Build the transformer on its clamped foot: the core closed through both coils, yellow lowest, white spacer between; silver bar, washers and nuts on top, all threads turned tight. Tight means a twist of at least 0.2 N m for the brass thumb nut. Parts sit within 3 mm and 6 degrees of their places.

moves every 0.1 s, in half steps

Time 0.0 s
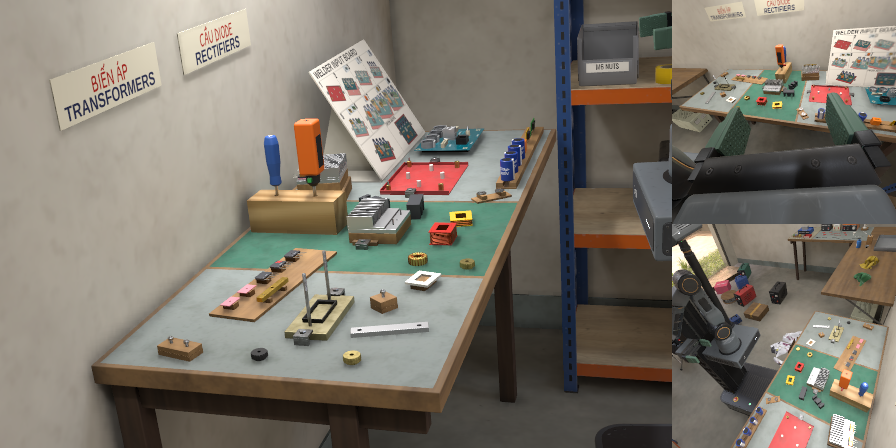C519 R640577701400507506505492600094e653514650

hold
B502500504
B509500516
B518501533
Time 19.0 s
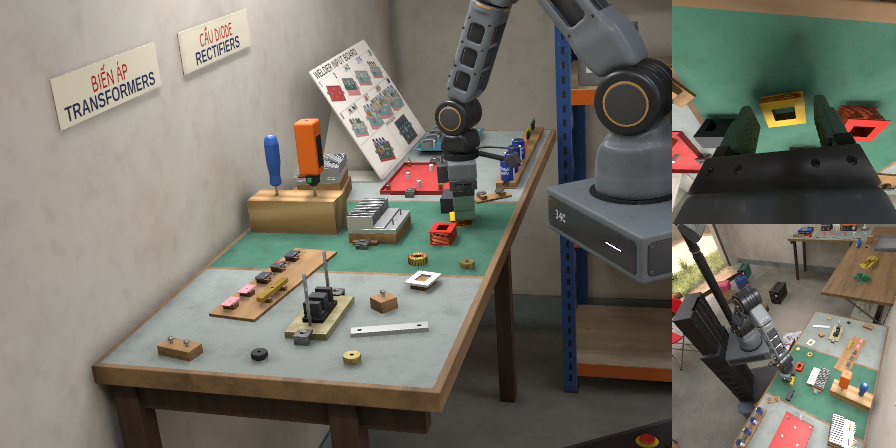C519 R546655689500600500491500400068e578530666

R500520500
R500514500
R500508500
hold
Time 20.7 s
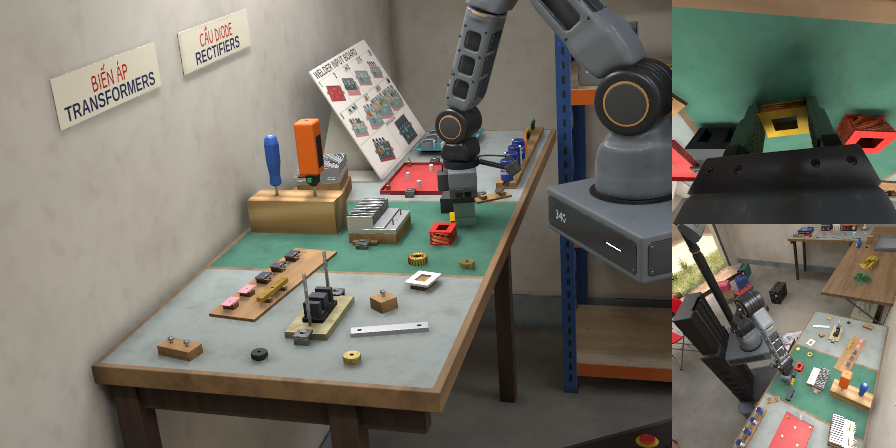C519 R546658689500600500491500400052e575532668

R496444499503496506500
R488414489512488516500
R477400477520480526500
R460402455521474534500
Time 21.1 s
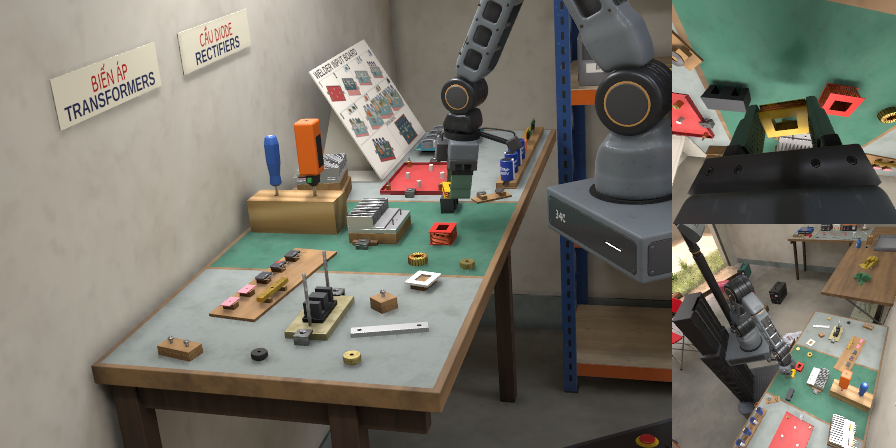C519 R543639686486598510501510401052e588522657

R445414437519470534500
R433434420514468528500
R427450407509464521500
R426466399504462512500
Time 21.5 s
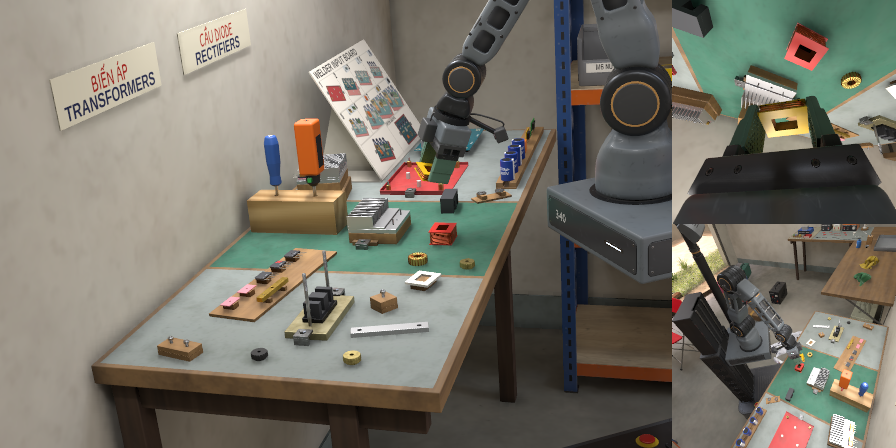C519 R529626669465593513522522405052e599516645

R425476397501458506500
R425484395501458504500
R423488395503458504500
R423492395505458503500
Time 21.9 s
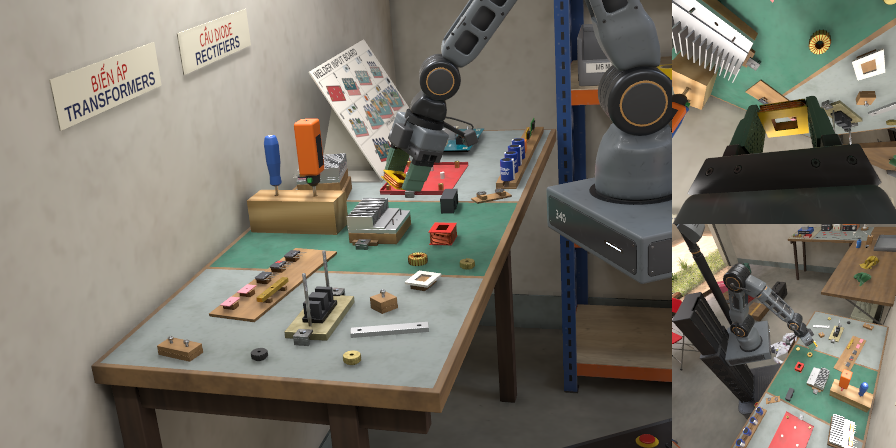C519 R513622647460592504548525416052e594517641

R423496395506456503500
R425500393506458503500
R425502393505460503500
R425504395505462505500
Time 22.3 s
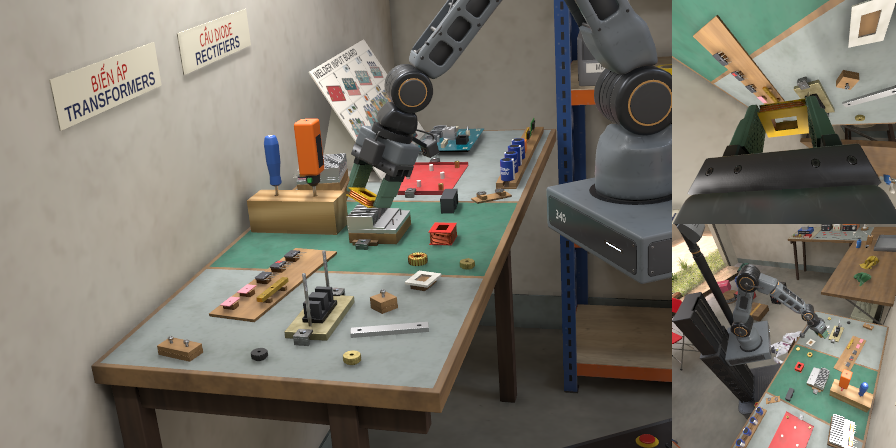C519 R497622626458591496570529435052e583521636

R425506397506462503500
R425510397509464491500
R430516399509468477500
R439524411511474464500
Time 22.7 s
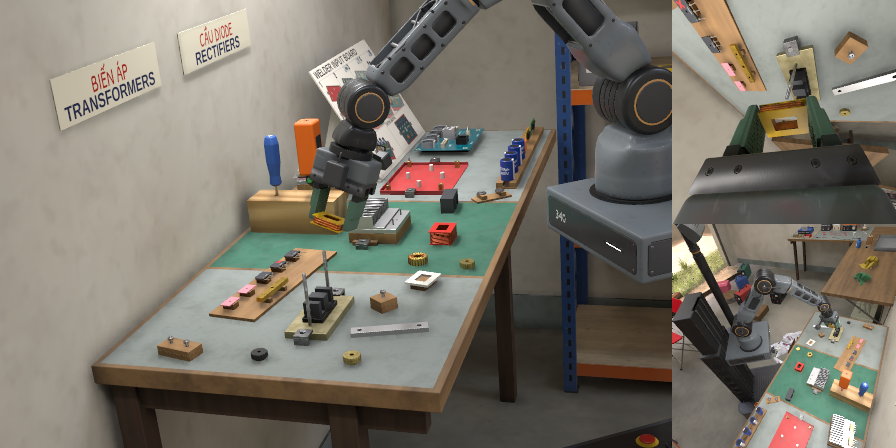C519 R482624605469595492586525456052e569531627

R451530424514480456500
R466542442514484458500
R481562464512490466500
R492572485507494479500
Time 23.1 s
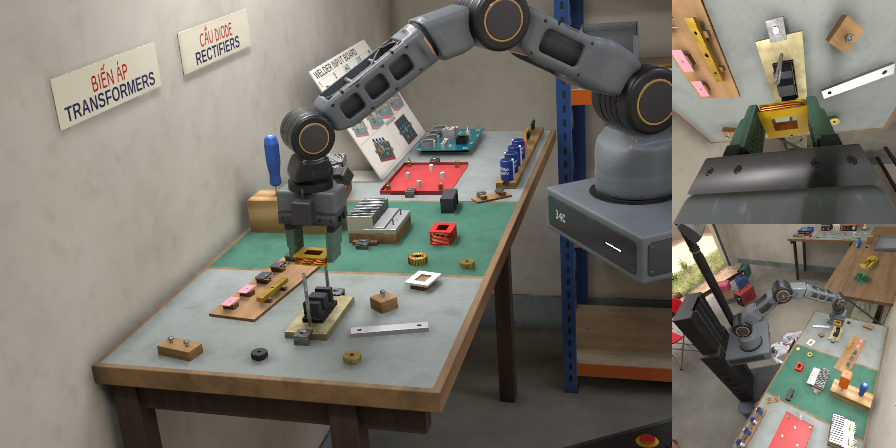C519 R476634594497600500594503466052e553550619

R497570496503498490500
R500554500
R500536500
R500520500
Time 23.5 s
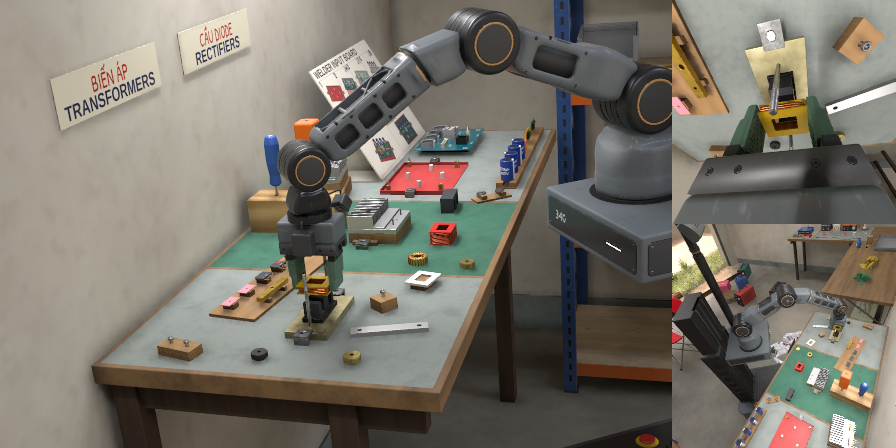C519 R475645594500600500594500467052e549559617

R500508500
hold
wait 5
R500502500
R498504500500498500500
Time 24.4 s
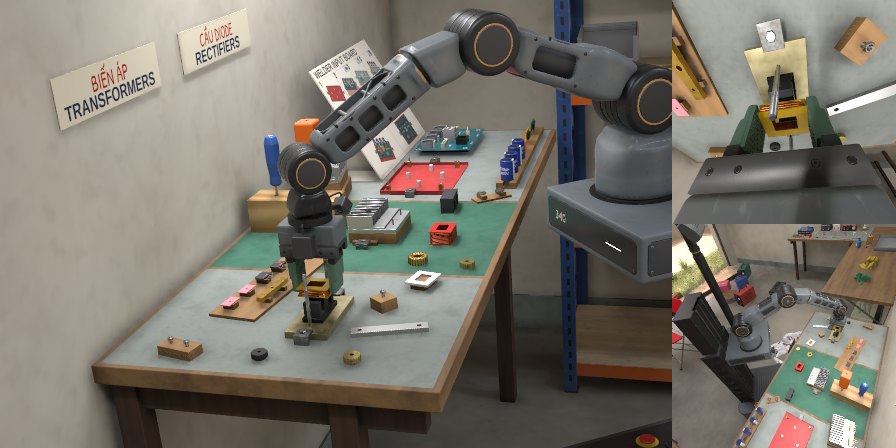C519 R475645594500600500594500467052e548559617

R498506500
R500508500
R502508500
R500508500
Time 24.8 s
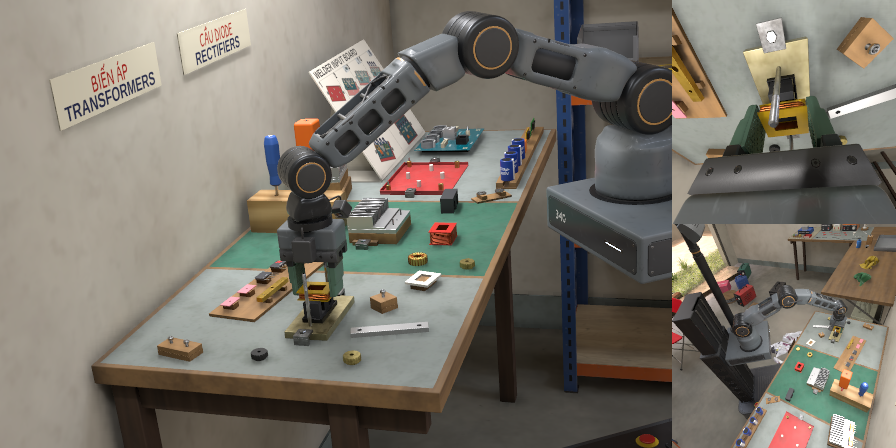C519 R475647594500600500595500467052e548560617

R500508500
R500512500
R500510500
R500510500
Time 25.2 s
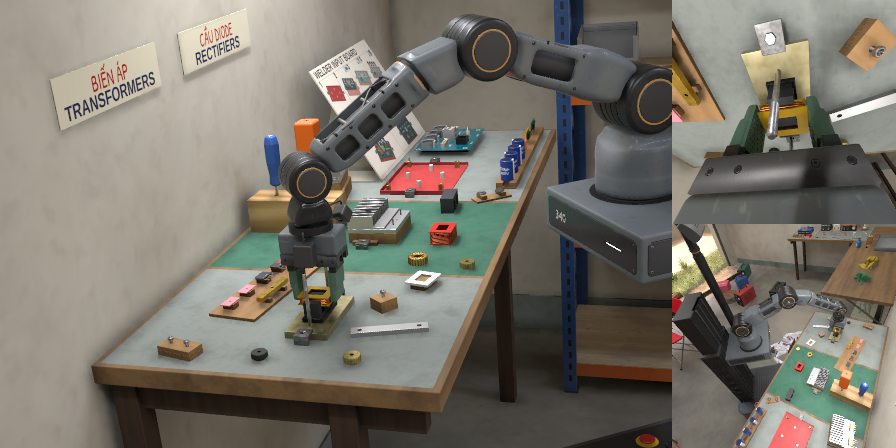C519 R475649594500600500595500467052e548561617

R500508500
R500508500
R500510500
R500510500
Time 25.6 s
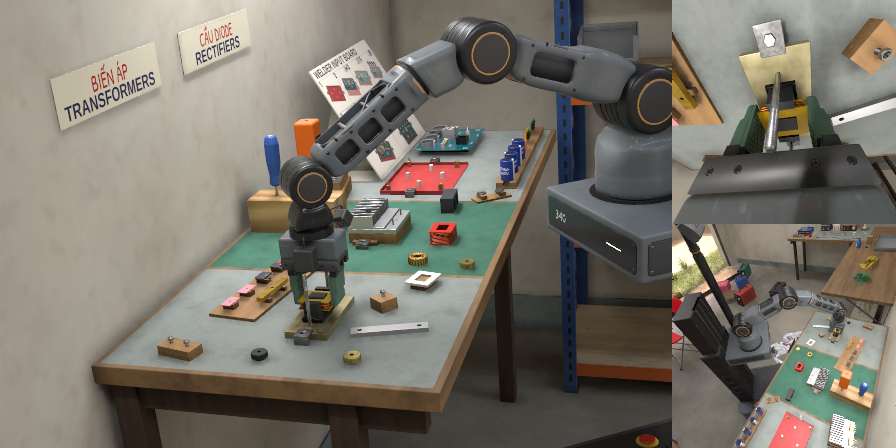C519 R475651594500600500595500467052e547562617

R500508500
R500504500
R500502500
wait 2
R500502500500500500510
hold
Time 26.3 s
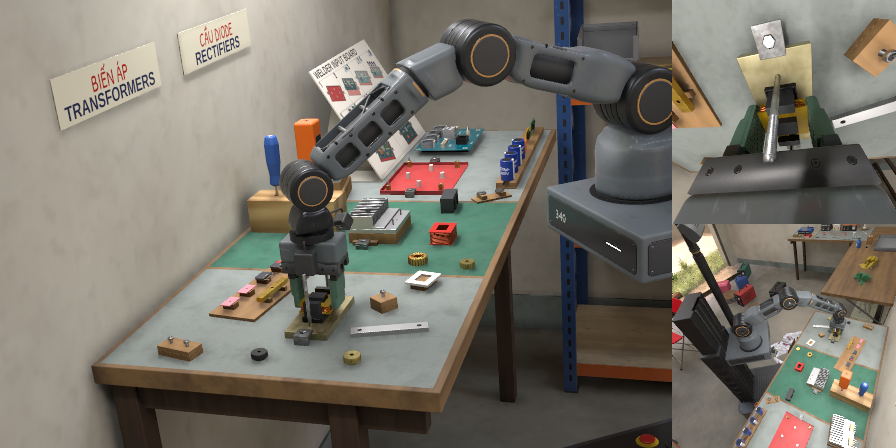C519 R475652594500600500595500467052e547563616

hold
hold
hold
hold
R500486500
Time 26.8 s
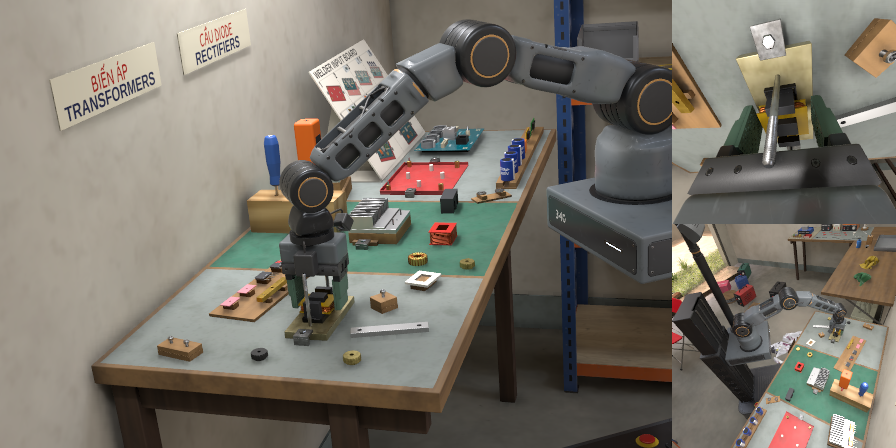C519 R475652594500600500595500467062e547563616

R500460500
R500432500
R500416500
R509418505497494510500
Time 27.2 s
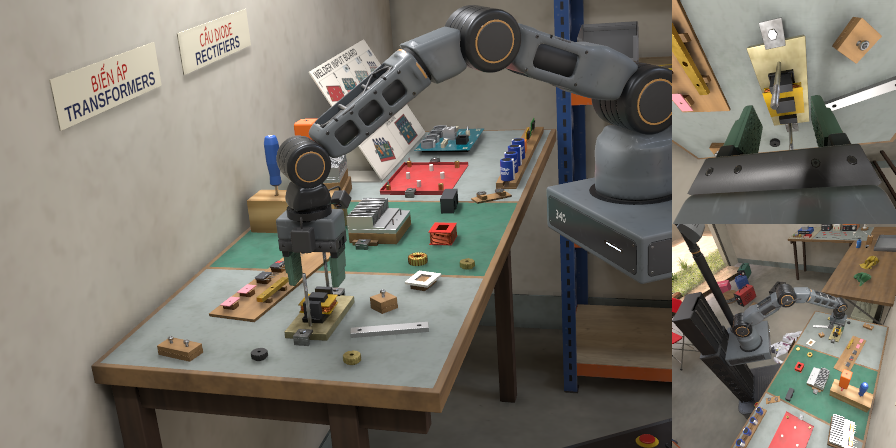C519 R475640594500600500595500467062e550557617

R524434515492482529500
R546456526492468542506
R563474534494456547500
R572488539502448542500
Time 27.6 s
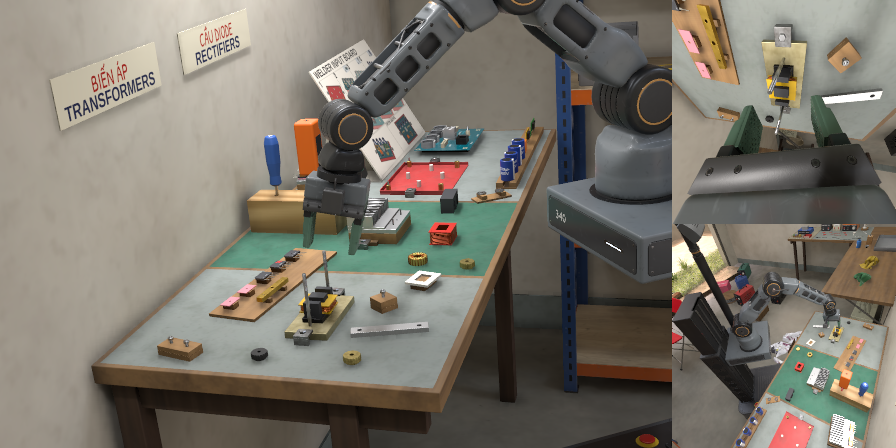C519 R484630598474596492596525487062e564536623

R579498544511442535500
R579506544519440524500
R581512544528438510500
R581520544530438496500
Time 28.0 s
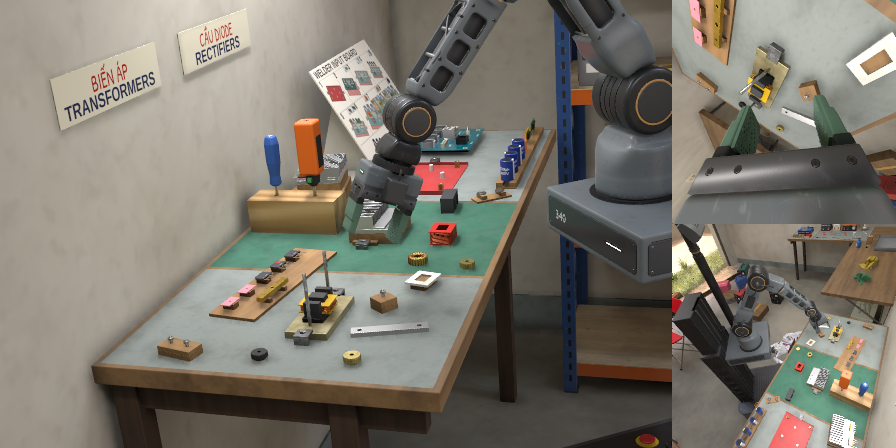C519 R500630607461591489586541532068e578525628

R578530542530438484500
R570544537529442476500
R556554529524448470500
R541560521518458469500
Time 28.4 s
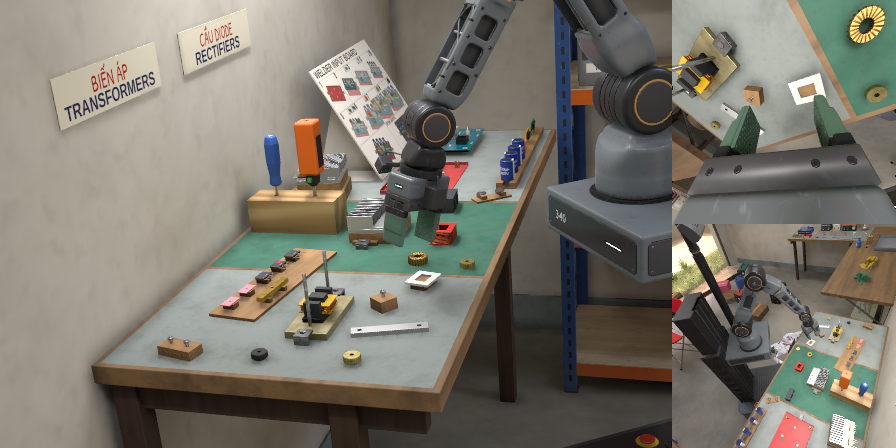C519 R515639615479598495568519571068e578525630

R526560513513468474500
R513552506509476481500
R506538503505484489500
R502522502501492494500
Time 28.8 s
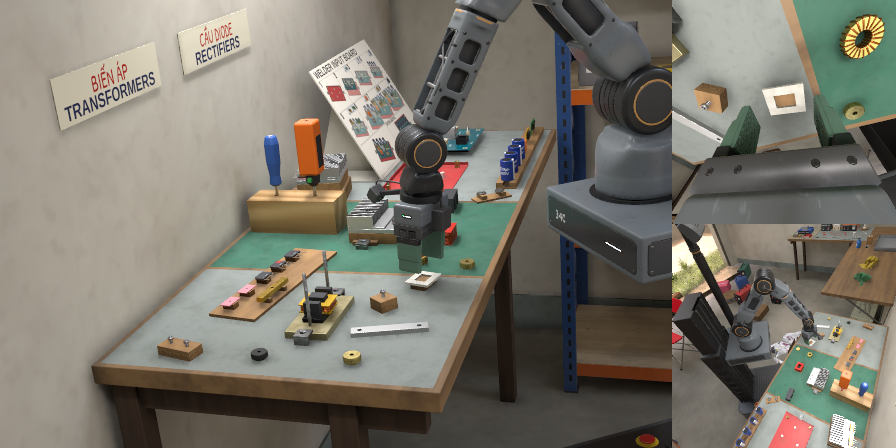C519 R519650617494600499555504583068e569531628

R500510500
hold
hold
hold
hold
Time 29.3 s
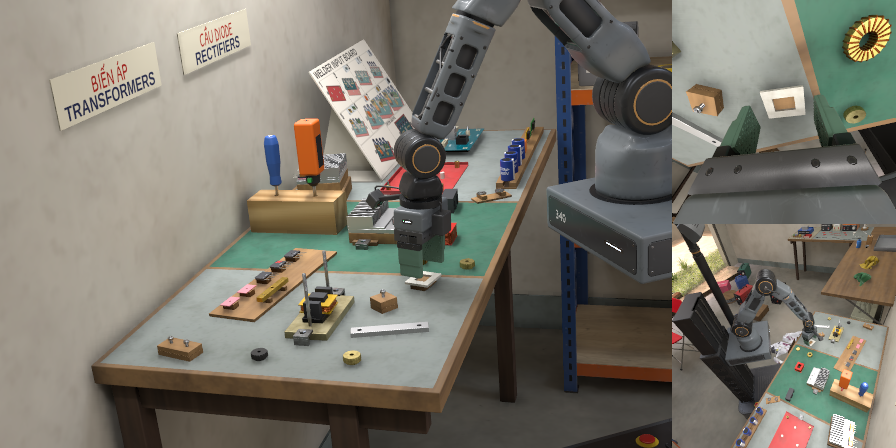C519 R519651617495600499554504584068e568532628

R500510500501500496500
R498520500503500492500
R498524500503500492500
R498520500
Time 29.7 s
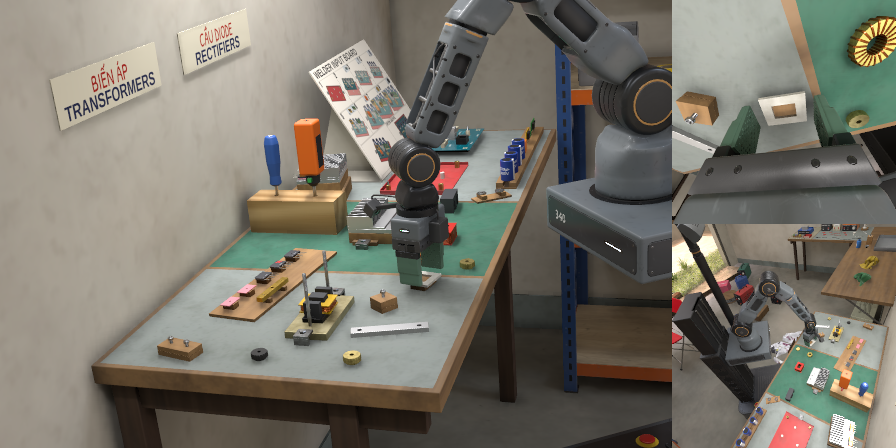C519 R518655617500600500554500584068e565534627

R500512500
R500506500
R500502500
hold
R500500500500500500478
hold
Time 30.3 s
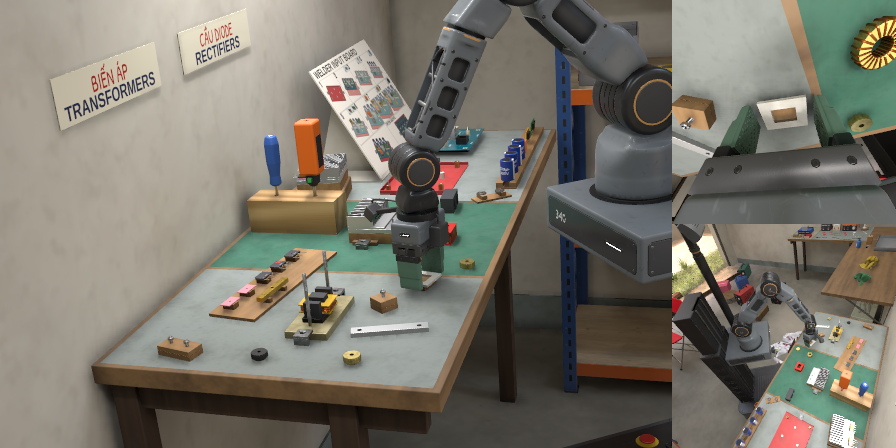C519 R518656617500600500554500584068e564535627

hold
hold
hold
hold
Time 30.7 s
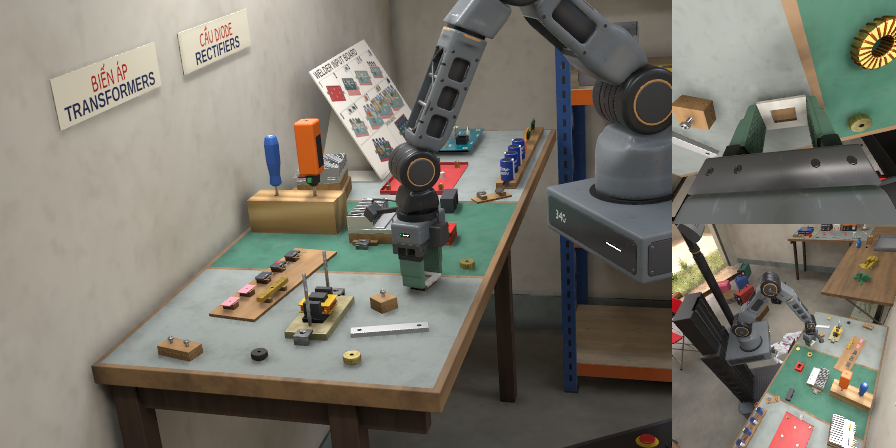C519 R518656617500600500554500584052e564535627

hold
R500500500500500500493
R500500500500500500504
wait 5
R498474500499504504500
R496446499497510508500
R487420494493526521500
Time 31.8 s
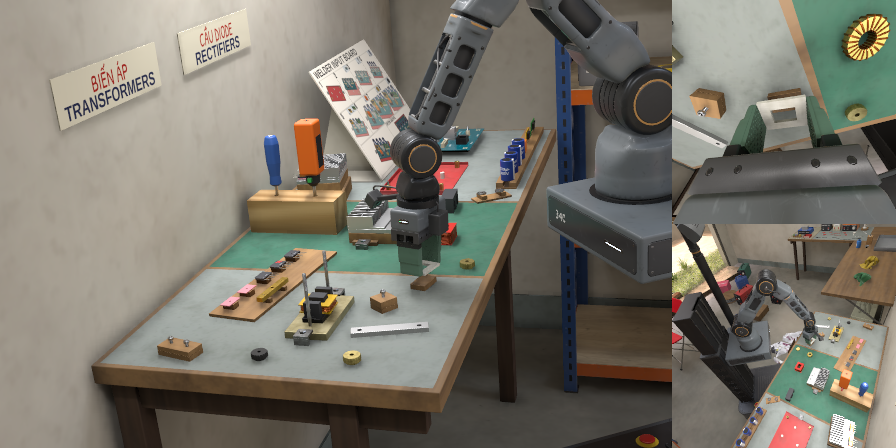C519 R518649616495600499559504581052e568532628

R476410489486540534500
R461416481479548539500
R448430471475552536500
R432448463474556528500
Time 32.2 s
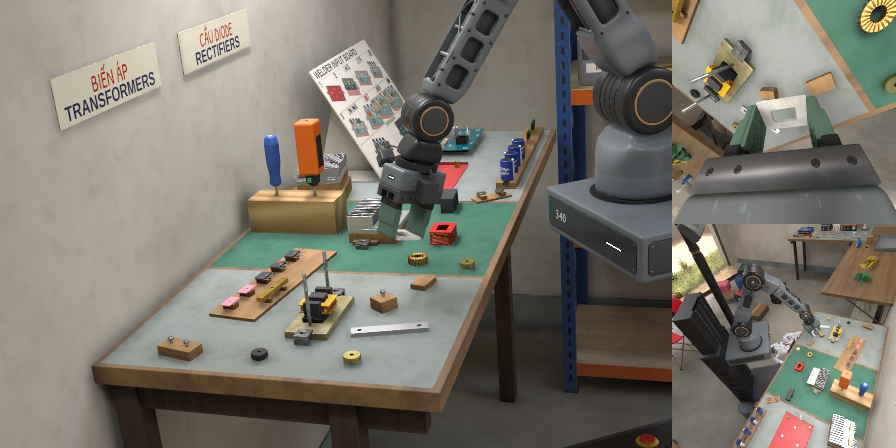C519 R509632612467594491579532553052e580523630

R424462458472558518500
R421476454470560504500
R419486453473562492500
R419494453481560476500
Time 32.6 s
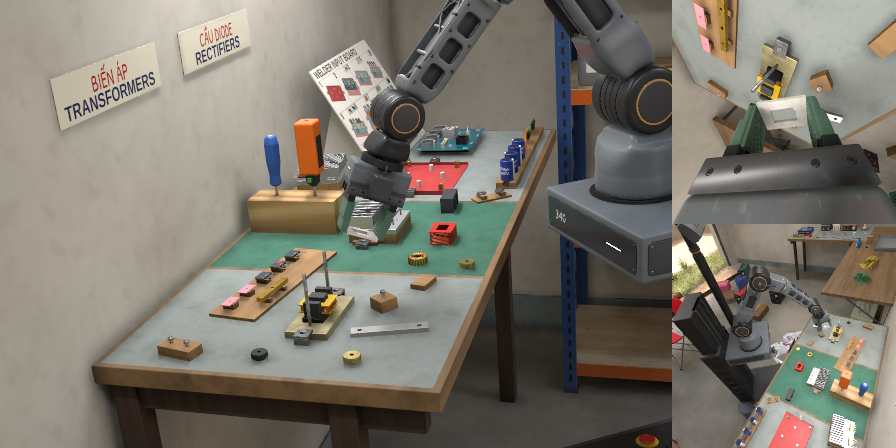C519 R492627602463592490592538507052e575527627

R423502454487556467500
R430508457497550460500
R436512462502542457500
R452530472507532463500
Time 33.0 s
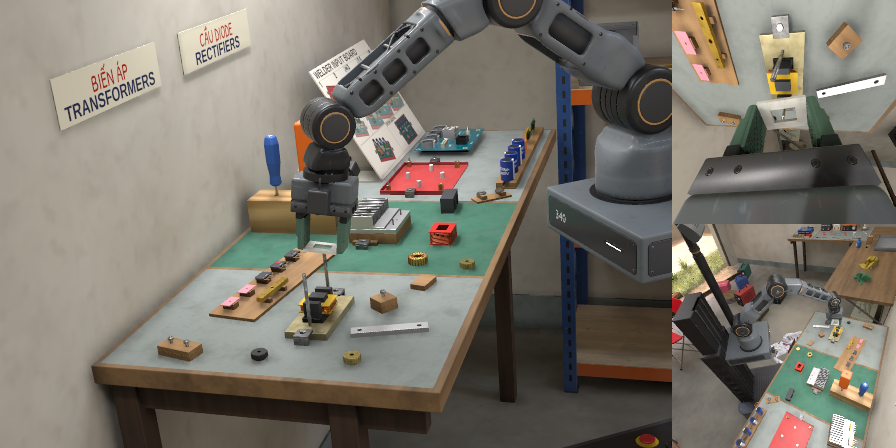C519 R478629594489599497596510474052e559543620

R469552482508522471500
R485564490505510481500
R494564497
R500550500500500500500
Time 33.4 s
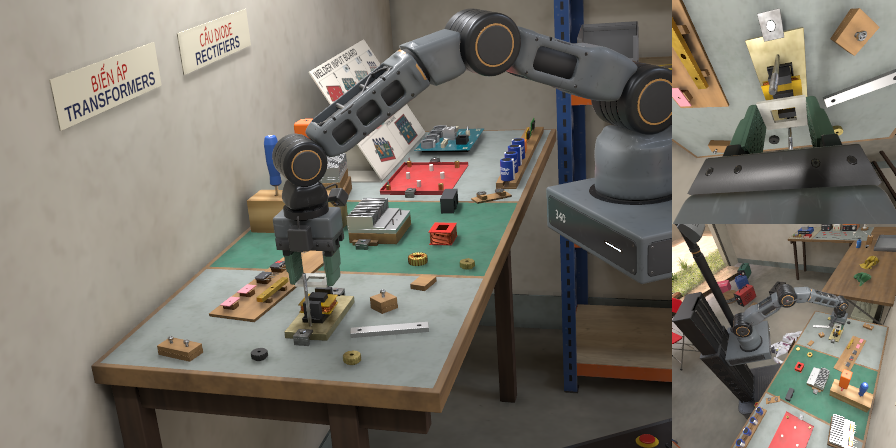C519 R475643592501600501595500467052e549559616

R500532502
R500518500
hold
hold
hold
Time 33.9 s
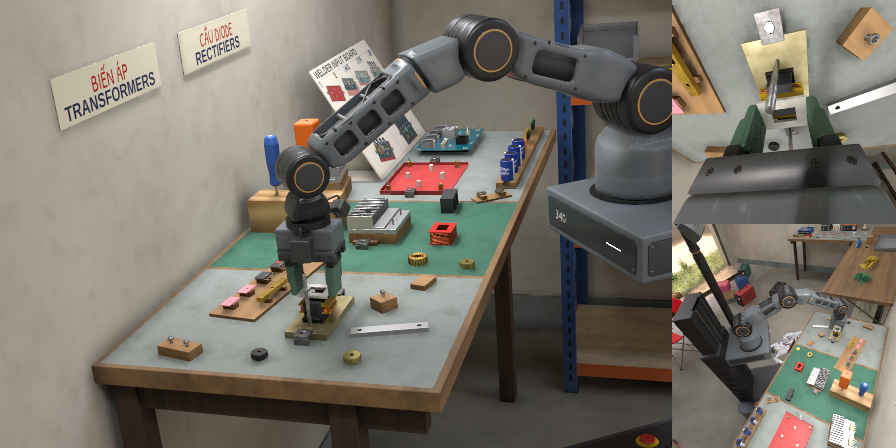C519 R475646592500600501595500467052e548561616

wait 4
R500504502
R500506502
R500508502
R500508500
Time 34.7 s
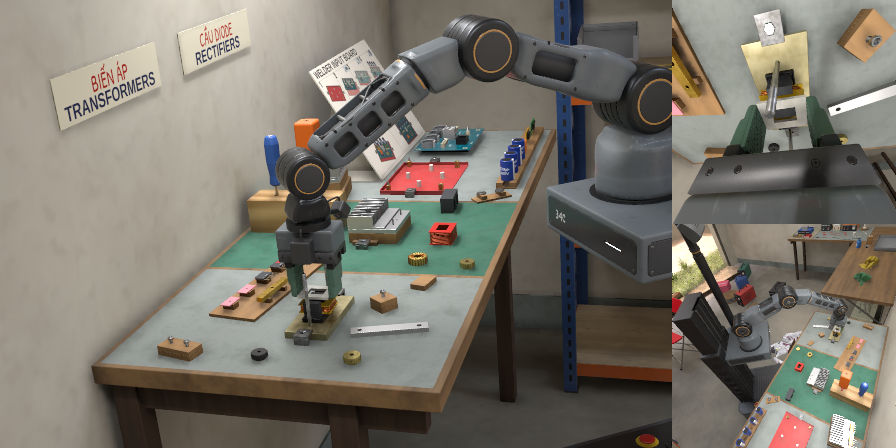C519 R475647593500600501595500467052e548561616

R500508500
R500508500
R500508500
R500508500
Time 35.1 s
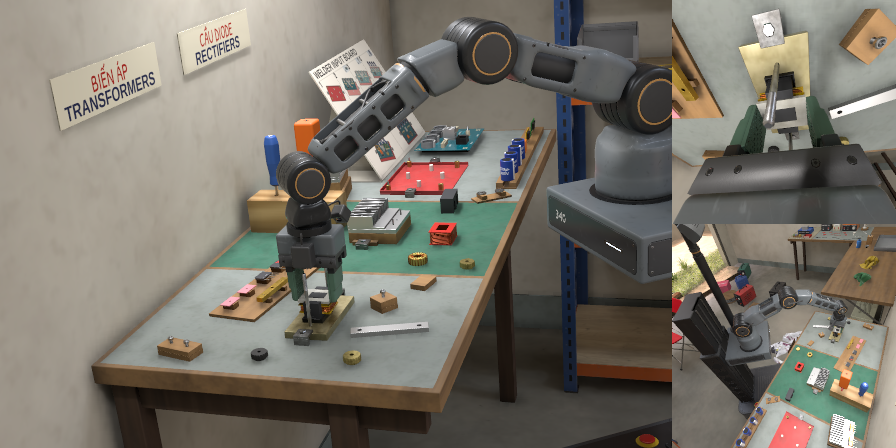C519 R475649593500600501595500467052e547562616

R500506500
hold
hold
R500502500500500500510
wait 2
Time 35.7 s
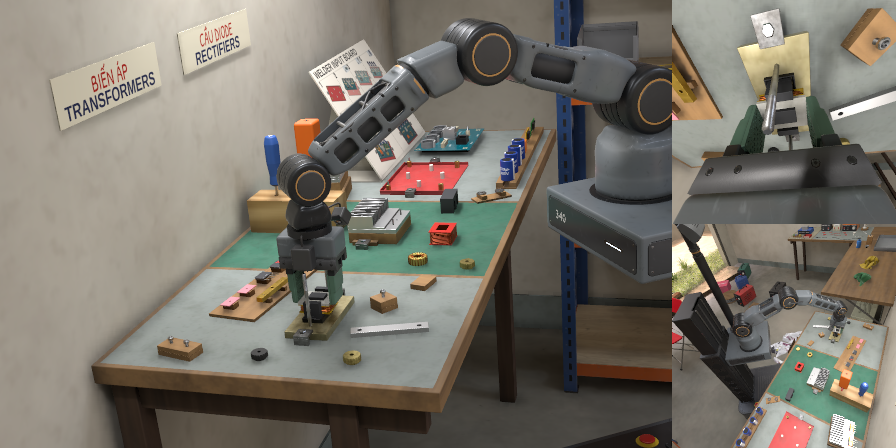C519 R475649593500600500595500467052e547563616

hold
hold
hold
R500492500
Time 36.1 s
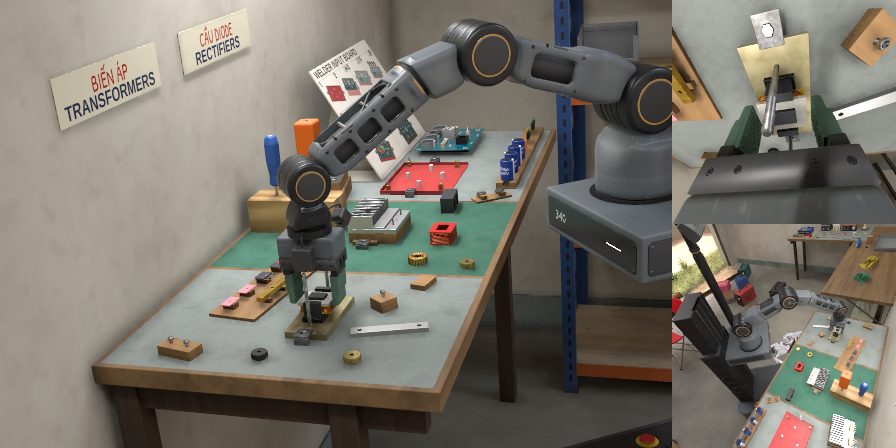C519 R475650593500600501595500467062e547563616

R500470500
R500444500
R500424500
R503424506497504506500
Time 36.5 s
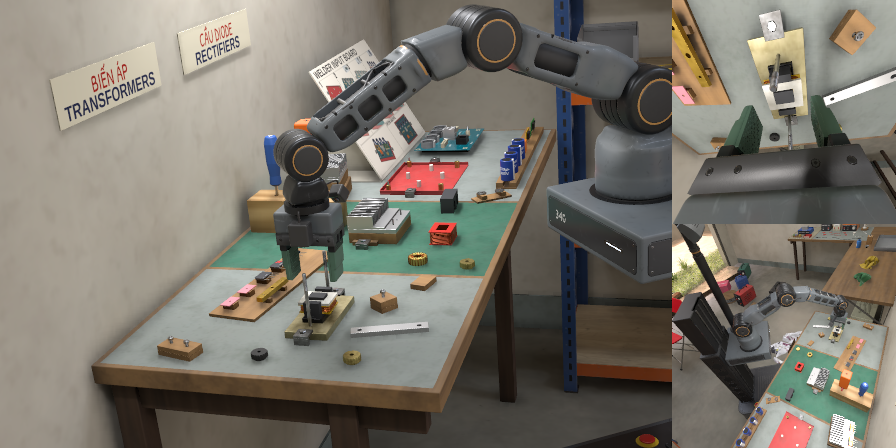C519 R475637592499600500594501467062e549558616

R513444524491510523500
R528466543487518536507
R543478563484526543500
R553484578480536543500
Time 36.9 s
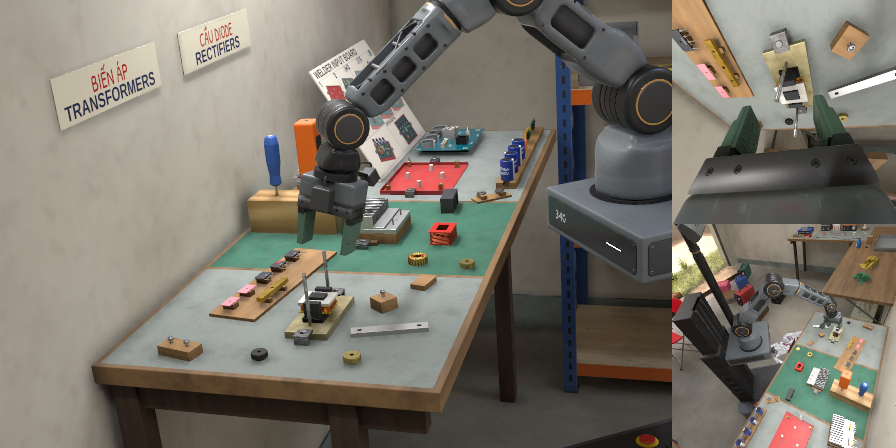C519 R480631600477597494588518455067e561539623

R563490590480546533500
R570494595482552519500
R573500595483554506500
R576502597483558496500
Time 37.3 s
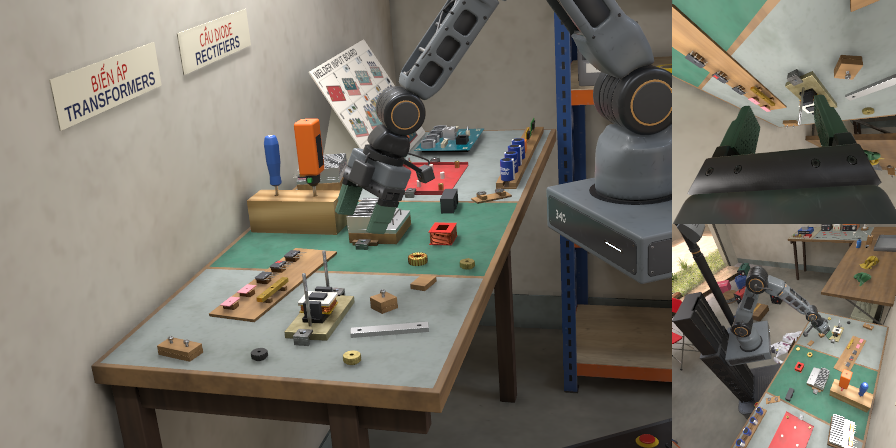C519 R494629620458590493562523425069e576526632

R574506599483560492500
R574508599483562492500
R574510599485562490500
R576512599488562485500
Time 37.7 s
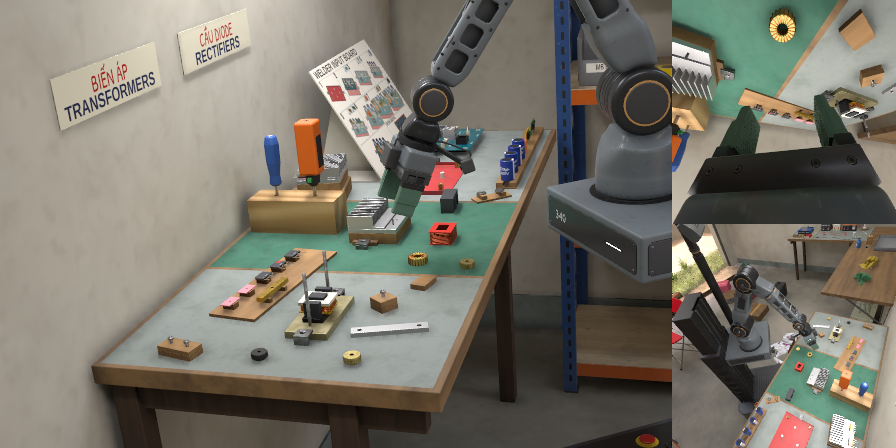C519 R512630642461592501519509402069e585520639

R576520597489560479500
R575526595489556475500
R568536586490548471500
R560546573491538465500
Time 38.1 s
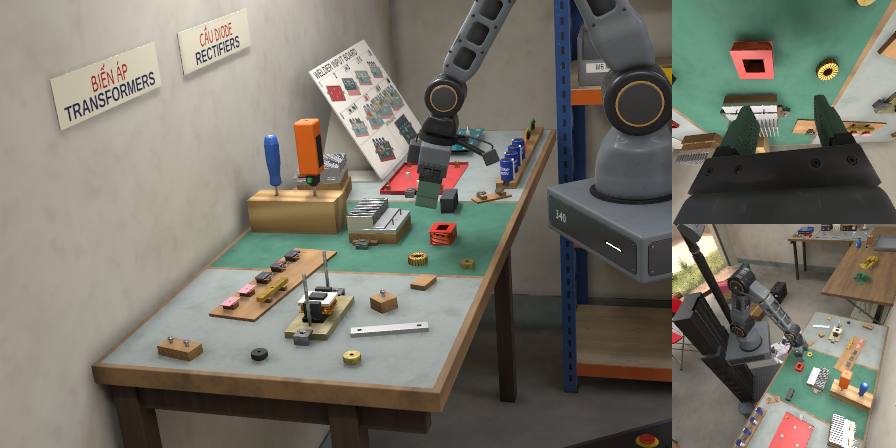C519 R527636661479598505482501402069e588520645

R545552550491530467500
R528554530492522473500
R516546514496514482500
R507532507499508490500
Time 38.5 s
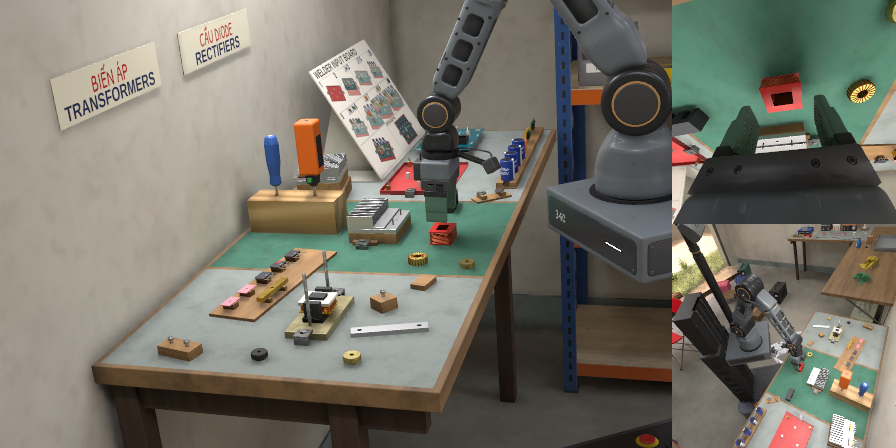C519 R533646666495600501468500405069e579525651

R502516502499504496500
hold
R500502500
hold
hold
